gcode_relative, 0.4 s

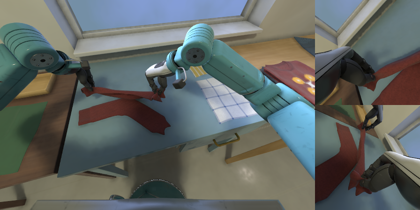R 508 4 885, 0 0 -100, 52 86 0, 0, tips 15 34 124, 21 46 124, 5 45 125. L 533 274 885, -8 -2 -100, -97 -22 8, 0, tips 15 -35 125, 21 -48 125, 6 -50 125. Base. Head 0 54. Camera 205 0 1209, 58 0 -81, 0 -100 0

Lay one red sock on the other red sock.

T1 G91 G1 X-49.1 Y7.1 Z-29.5
T2 G91 G1 X-48.1 Y6.4 Z-27.6 A-0.8 B3.5 C0.2 S0.0
